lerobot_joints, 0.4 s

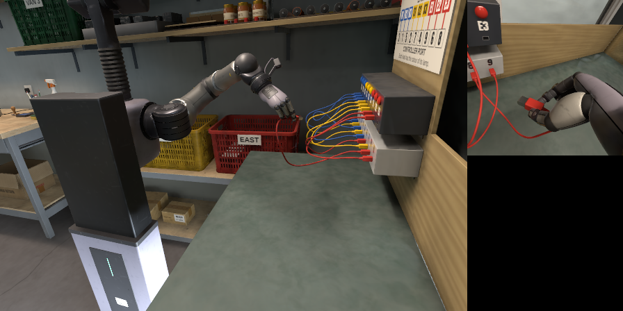R joints 97 -4 -121 134 82 -67 21, 153 -510 309, 34 -40 -85, -83 -56 -6, 3, tips 16 29 104, 14 51 105, 6 38 53, -8 36 47. Torso joints 739. Base. Camera -621 -619 521, 86 33 -39, 33 -94 -7
{"j1.pos": 97.5, "j2.pos": -4.2, "j3.pos": -120.7, "j4.pos": 133.5, "j5.pos": 82.0, "j6.pos": -66.8, "j7.pos": 20.9, "grip.pos": 4, "thumb_x.pos": 15.8, "thumb_y.pos": 28.7, "thumb_z.pos": 103.8, "index_x.pos": 13.8, "index_y.pos": 51.3, "index_z.pos": 105.2, "middle_x.pos": 5.6, "middle_y.pos": 38.1, "middle_z.pos": 52.7, "ring_x.pos": -8.2, "ring_y.pos": 35.7, "ring_z.pos": 46.7, "t1.pos": 739.5, "forward.pos": 0.0, "left.pos": 0.0, "turn_left.pos": 0.0}

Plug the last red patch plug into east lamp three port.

{"j1.pos": 90.1, "j2.pos": -1.9, "j3.pos": -122.5, "j4.pos": 127.6, "j5.pos": 78.4, "j6.pos": -64.5, "j7.pos": 48.8, "grip.pos": 0, "thumb_x.pos": 15.8, "thumb_y.pos": 38.1, "thumb_z.pos": 100.7, "index_x.pos": 15.0, "index_y.pos": 40.1, "index_z.pos": 101.5, "middle_x.pos": 5.5, "middle_y.pos": 38.1, "middle_z.pos": 52.6, "ring_x.pos": -8.2, "ring_y.pos": 35.8, "ring_z.pos": 46.6, "t1.pos": 738.9, "forward.pos": 0.0, "left.pos": 0.0, "turn_left.pos": 0.0}
